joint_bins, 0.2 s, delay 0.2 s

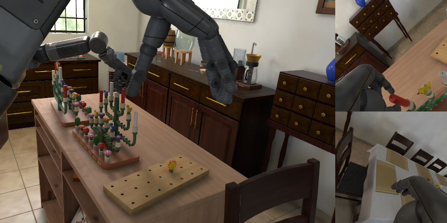R joints 116 54 -62 91 -97 109 -146, 439 -319 535, 0 0 -100, 100 0 0, 96, tips 15 -12 123, 21 106 124, 4 106 125, -13 107 122, -28 104 102. L joints 114 94 -98 104 75 -73 28, 403 540 289, 0 0 -100, -95 -31 0, 13, tips 15 -28 124, 15 -65 126, 6 -46 64, -10 -43 56, -22 -42 52. Torso joints 374. Base. Camera 352 -688 637, 19 92 -34, 98 -17 8

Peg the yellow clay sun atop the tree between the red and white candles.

128 128 128 128 128 128 128 255 128 128 128 128 128 128 128 128 128 128 128 128 128 128 128 129 114 133 123 124 118 145 45 128 130 128 128 126 128 128 127 128 128 129 132 127 127 128 128 128 128 128
